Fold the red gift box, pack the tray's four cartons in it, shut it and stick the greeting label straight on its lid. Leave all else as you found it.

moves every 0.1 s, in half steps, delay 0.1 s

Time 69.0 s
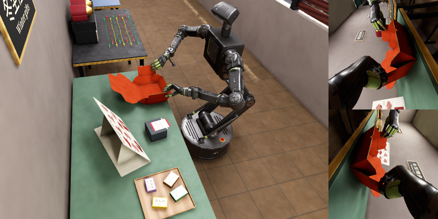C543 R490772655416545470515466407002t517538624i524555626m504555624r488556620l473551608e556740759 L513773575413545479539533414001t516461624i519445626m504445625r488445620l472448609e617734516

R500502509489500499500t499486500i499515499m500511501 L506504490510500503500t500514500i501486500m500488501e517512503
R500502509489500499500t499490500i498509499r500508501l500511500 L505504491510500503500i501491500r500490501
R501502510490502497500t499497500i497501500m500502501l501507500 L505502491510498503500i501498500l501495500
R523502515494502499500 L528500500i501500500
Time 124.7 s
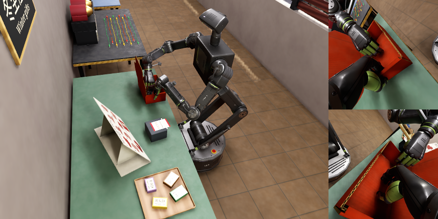C543 R484795621487599493533497406034t516525624i521576626m504570626r487570622l473572609e521751708 L493790584476595479535488407005t515462622i521442624m504441623r488440622l473438610e561774528

Ri500492499 L506504506503508531500t500495498
Ri500491499 L504504505503508531500t500496499i500499500m500500499
Rt499500500i500490499 L505504503502508533500t501494499i500501501m500502500r500502500l500502500
Ri500489499 L505504503504508534500
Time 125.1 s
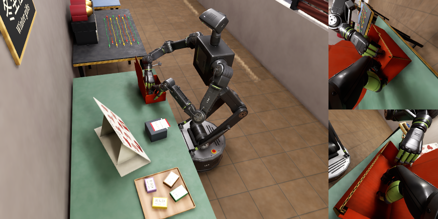C543 R484795621487599493533497406033t516524625i521575626m504570626r487570622l473572609e521751708 L493790584454587482532497405008t514464623i521440624m504440623r488440622l473438610e571777524

Ri500488499 L505504503504508534500t501494499i500501500m500502500
Ri500487499 L506504501502508533500i500501499r500502500l500502500
Ri500488498 L504504500503508531500t502494499r500502499
Ri500487498 L504504500503508531500r500503499
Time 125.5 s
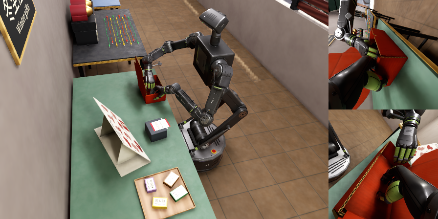C543 R484795621487599493533497406032t515524624i521573626m504570626r487570622l473572609e521751708 L493790585436575486526505404007t514463623i521440625m504441624r487441622l473440610e580779521

L504508500501506526500i500501500m500503499
Ri500487498 L503518502l500501499
L501520503t502496499r501504498
Ri501487497 L502518501i500503499l501502499
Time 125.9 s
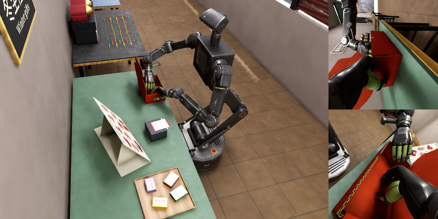C543 R484795621487599493533497406031t515524624i521571626m504570626r487570622l473572609e521751708 L493791585423563490521511403006t514462623i521441624m504441624r487441622l472441609e588779519

Ri501487497 Lt503495498l501501500
Ri500487497 Lr500502499l501500500
hold
Rt501496501i500497500 Lt504494499i500501500m500502500
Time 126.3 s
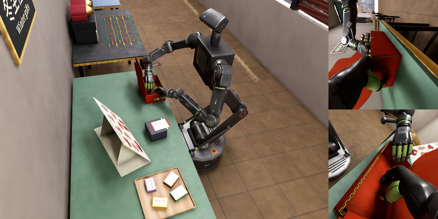C543 R484796622486599494532499405021t514528623i521560623m504570626r487570622l473572609e521751708 L494791585423564490521511403006t513463623i521442624m504441624r487441622l472441609e588779519

Rt501494501i500499500
Rt501493502i500501501m500499500
Rt501493502i500503501 L502516501t504493498i500502500
Rt502492502i500505502 L500520500
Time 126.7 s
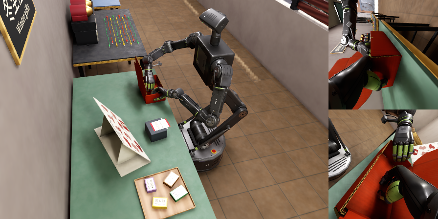C543 R484796622486599495533500405021t514528623i521558623m504570625r487570622l473572609e521751708 L494792585424564491521511403006t514463624i521442624m504441624r487441622l472441609e588779519

Rt502491502i500507502 L500524500
Rt502490502i500508502 L500530500t502492498i500502499m500501500
Rt502489502i500510502 L500534500
Rt503488502i500512503
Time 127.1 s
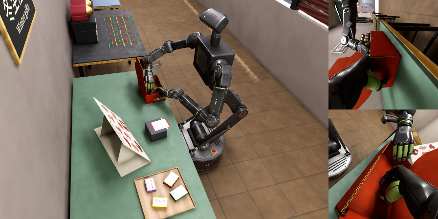C543 R484796622486599495533500405020t514529624i521558623m504569625r487570622l473572609e520751708 L494792585423564491521511403006t513463624i521443624m504442624r487441622l472441609e588779519

Rt503487502i500514503
Ri500515503
Rt502488502i500517503
Rt502489501i501518502
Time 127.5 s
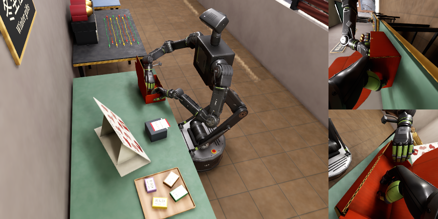C543 R484795622486599495533500405026t515525624i520562624m504569625r487570622l473572609e520751708 L494792585424565491521512403006t512464624i521443624m504442624r487441622l471440609e588779519

Ri501517502
Ri501516502 L499536497
Rt501495501i501515502 L499540497
Rt500505499i501505501
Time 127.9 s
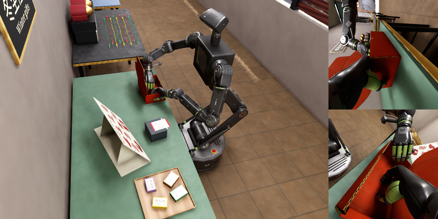C543 R484795622486599495533500405036t516518625i521569624m504569625r487570622l473572609e521751708 L494792585424565491521512403006t511464624i521443624m504442624r487441622l471440609e588779519

Rt500513498i500499500m500498499
Rt500519496i500495500m500496499
Rt501519496i500494500m500496499
Rt501511497m500498499
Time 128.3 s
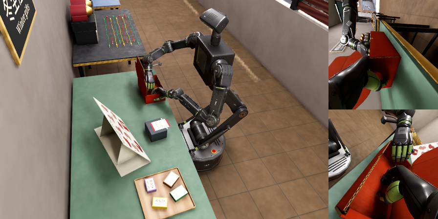C543 R484795622486599494532499405024t515528623i520568624m504567625r487570622l473572609e521751708 L494793585425565491522512403006t511464624i521443624m504442624r487441622l471440609e588779519

Rt499489503i501504502m500504501
Ri501505502 Lt503494498r500501500l501501500
Ri501506502m500503501 Lt501498500i500501500l501500500
Ri501506502 Lt500501500i500499500m500499500r500499500l500499500
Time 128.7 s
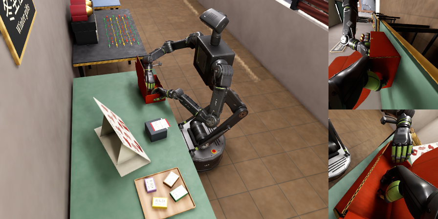C543 R484795622486599494532499405024t515529624i521566624m504569625r487570622l473572609e521751708 L494793585425565492521512403007t511464624i521443624m504442624r487441622l471440609e588779519

Rt500494500i501507502 Lt500503500i500496500m500496500r500496500l500497500
Rt500494500 Lt501506500i500494500m500494500r500493500l500495500
Rt500495500i501508502 Lt503516500i500485501m500486501r500489500l500488500
Rt500499500 Lt504514500m500488501r500490500l500489500
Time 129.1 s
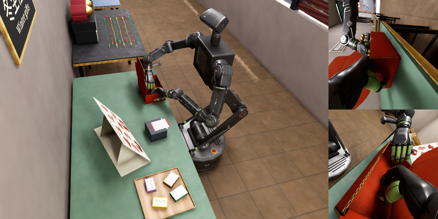C543 R484795622486599494532499405030t515523624i521567624m504569625r487570622l473572609e521751708 L494793586426566493521513403017t511470624i521438624m504437624r487436622l471436610e587779519

Rt500501500 Lt503508500r500491500l501490500
Rt500502500i501508503 Li500497500m500497500
hold
Ri501509502
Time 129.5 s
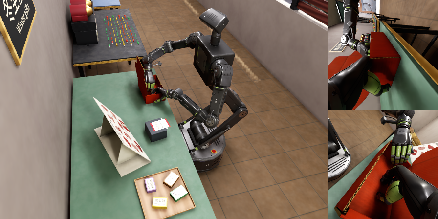C543 R484795622486599494532498405030t515524624i521567625m504569625r487570622l473572609e521751708 L494793586426567493521513403039t514481624i521427625m504426625r487425622l472424610e587779518

Ri501509502
Ri501510502 L498532495l501500500
L499522493
L499510493
L499500493
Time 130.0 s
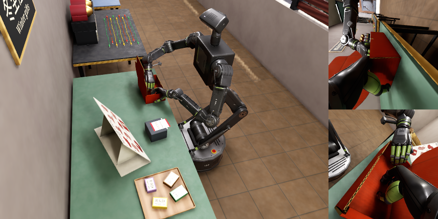C543 R484795622487599494532498405030t515524624i521568626m504569625r487570622l473572609e521751708 L494793585426567492521512403040t514481624i521426625m504426625r487425622l473423610e587779518

Ri501511501 L499490493
L499480493
L501476494e502502501
L499482497
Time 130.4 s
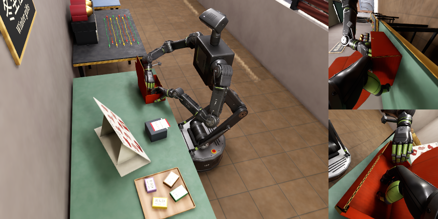C543 R484795622487599494533498405030t515524624i521569625m504569625r487570622l473572609e521751708 L494790584424564490521510403040t514481624i521426625m504426625r487425622l473423610e587779518

hold
Ri501511502
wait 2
Ri501511502
hold
L497500498
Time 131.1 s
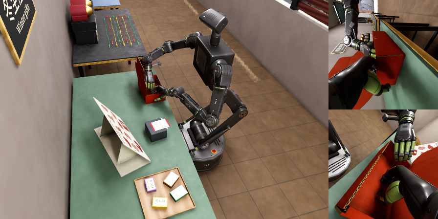C543 R484795622487599494533498405030t515524624i521569625m504569625r487570622l473572609e521751708 L494788584423563490521510403040t514481624i521426625m504426625r487425622l473423610e587779518

Ri501512502
hold
hold
R502482501i500512502 L501456498
R502444501 L503416495
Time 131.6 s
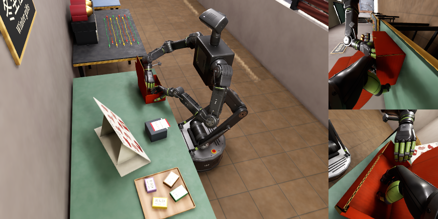C543 R484795622487599494533498405030t515524624i521569625m504569625r487570622l473572609e521751708 L494788584423563490521510403040t514481624i521426625m504426625r487425622l473423610e587779518

R499412497i500500501 L515410481504492500500
R504404500i500491499e479460504 L532434460508482498500t501506500i500493500m500494500r500494500l500493500
R515406502500502500500i500490498e485460510 L535462435509474496500t501518500i500481500m500482500r500484500l500486499
R528414507500504500500 L528482415512468495500t501526500i500471500m500473501r501475501l500479495
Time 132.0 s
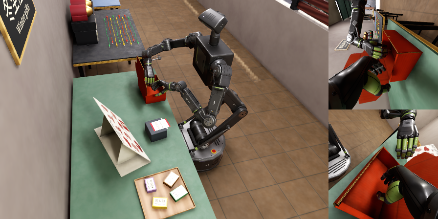C543 R484778623487599496533500405032t515524624i521573626m504569625r487570622l473572609e517743710 L498771578425565486529513405047t515484624i521422625m504422625r487421622l473419610e587776514

R550434512500506500500 L518492402512464495500t500523499m500477500r500478500l500484495e563494478
R565458518500506500500 L515494400512464495500r500486499l500489495
R548478513 L512494401512464495500l499494497
L512494401512464495500
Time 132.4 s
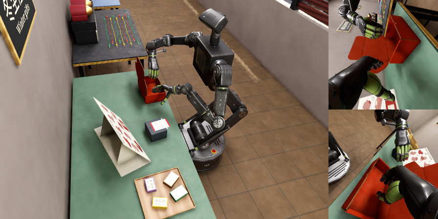C543 R495766626486599496529500404030t515524624i521569625m504569625r487570622l473572609e520739716 L502769557433569474553520418096t515511624i521397625m503396626r487395622l473399604e600774509

L511494398512464495500
L512492397513464493500e542486487
L511492398512466495500
R502498501 L512492401512466495500
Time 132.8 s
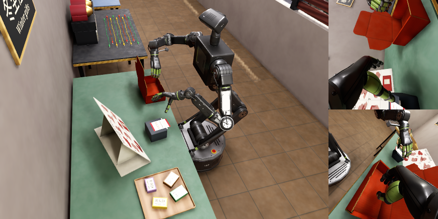C543 R496766626487599496529500404030t515524624i521569625m504569625r487570622l473572609e520739716 L505768535444575465573525436096t515511623i521397625m503395626r487394622l472396603e609770505

L513492399512464495500
L513492399512464495500
L513494399512464495500e513496498
L511494398512464495500e504496497
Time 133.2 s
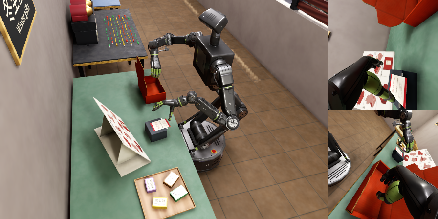C543 R496766626487599496529500404030t515524624i521569625m504569625r487570622l473572609e520739716 L508767513456580459587527460096t515511623i521397625m503395626r487394622l472396603e614768504

L511492398512466495500e498494495
L510490400512466495500
L510492400512464495500
L511492398512464495500
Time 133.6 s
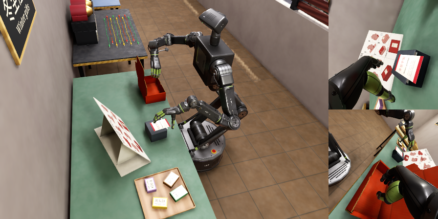C543 R496766626487599496529500404030t515524624i521569625m504569625r487570622l473572609e520739716 L511766491470585457595527486096t515511623i521397625m503395626r487394622l471396603e613766502

L513492399512466495500
L513492399511466492500
L511490398510466494500
L511490398512466495500
